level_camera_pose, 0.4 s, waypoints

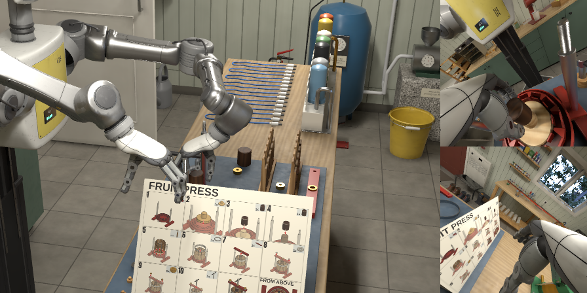R -128 748 1279, 0 100 0, 98 0 -18, 104, tips 9 -10 133, 25 112 135, 7 113 135, -11 113 131. L -48 944 1695, 0 100 1, 100 0 2, 58, tips 12 -13 134, 26 -88 136, 7 -87 136, -11 -45 64. Base. Camera 1110, 1 45 89, 100 -2 0
R468687570500600500598500482104t500500500i500500500m500500500r500500500 L488736674500600501600500502058t500500500i500500500m500500500r500500500 B500500500

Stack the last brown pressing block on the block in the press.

L488736674500600501600500502065t500503500i499497500m500496500r500501506
